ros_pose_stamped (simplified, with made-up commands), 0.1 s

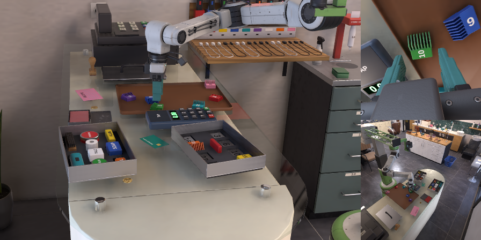R 821 -181 1062, 0 0 -100, -25 -97 0, 54. Base. Camera 1082 1467 1660, -19 -90 -38, -98 19 3
pose: {position: {x: 0.8214, y: -0.1805, z: 1.0618}, orientation: {x: -0.992, y: 0.129, z: -0.002, w: 0.002}}
gripper: {position: 0.0542}
base: {forward: 0.0000, left: 0.0000, turn_left: 0.000}

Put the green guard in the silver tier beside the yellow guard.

pose: {position: {x: 0.8210, y: -0.1800, z: 1.0419}, orientation: {x: -0.991, y: 0.133, z: -0.002, w: 0.001}}
